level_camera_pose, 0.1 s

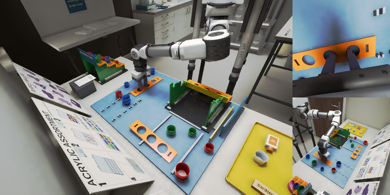R -67 527 707, 0 100 0, -74 0 -67, 30. Base. Camera 554, -6 66 75, 100 9 0
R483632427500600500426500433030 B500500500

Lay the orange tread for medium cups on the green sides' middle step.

R485626427500600500424500435000
